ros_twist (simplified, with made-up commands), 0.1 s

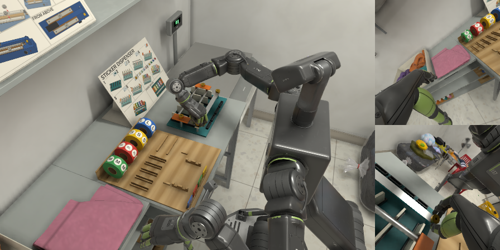R 423 -218 847, 0 0 -100, -100 1 0, 18, tips 15 30 125, 24 63 126, 6 63 125, -10 41 66, -22 39 59. L 310 440 1019, -1 0 -100, -100 0 1, 96, tips 15 12 123, 21 -106 124, 4 -106 125, -13 -107 122, -28 -104 102. Base. Camera 147 783 1792, 23 -70 -68, -95 -31 0

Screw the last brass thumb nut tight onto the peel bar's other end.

right_twist: {linear: {x: 0.006, y: 0.003, z: -0.005}, angular: {x: 0.04, y: 0.02, z: -0.07}}
right_gripper: {position: 0.002}
right_thumb: {thumb_x: -0.009, thumb_y: -0.018, thumb_z: 0.005}
right_index: {index_x: 0.004, index_y: 0.009, index_z: 0.005}
right_middle: {middle_x: 0.000, middle_y: 0.019, middle_z: 0.003}
right_ring: {ring_x: 0.000, ring_y: 0.000, ring_z: 0.000}
right_little: {little_x: 0.000, little_y: 0.000, little_z: 0.000}
left_twist: {linear: {x: 0.000, y: 0.000, z: 0.000}, angular: {x: 0.00, y: 0.00, z: 0.00}}
left_gripper: {position: 0.096}
left_thumb: {thumb_x: 0.000, thumb_y: 0.000, thumb_z: 0.000}
left_index: {index_x: 0.000, index_y: 0.000, index_z: 0.000}
left_middle: {middle_x: 0.000, middle_y: 0.000, middle_z: 0.000}
left_ring: {ring_x: 0.000, ring_y: 0.000, ring_z: 0.000}
left_little: {little_x: 0.000, little_y: 0.000, little_z: 0.000}
cmd_vel: {linear: {x: 0.000, y: 0.000}, angular: {z: 0.00}}
